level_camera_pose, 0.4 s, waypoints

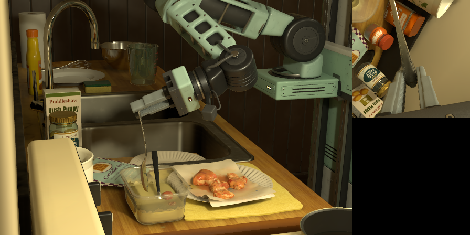R -73 325 1173, -92 38 -8, -21 -66 -72, 17. Camera 639, 0 28 96, 100 -2 0
R482581543408538492479434428017

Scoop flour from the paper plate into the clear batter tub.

R482581543408538492479434428000
